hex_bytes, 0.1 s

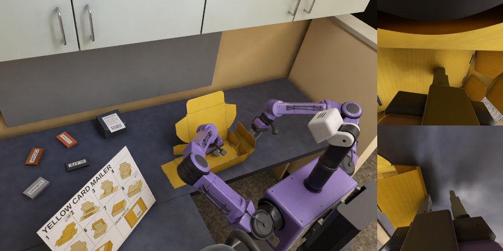R 439 1137 1071, -39 90 -18, 77 43 47, 46. L 264 1173 986, 37 91 20, 81 -42 41, 0. Base. Camera 1188, 7 71 70, 99 -11 0

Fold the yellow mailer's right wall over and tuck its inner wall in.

81275C7E189182A7D95C0800800800800800800FF0800800800
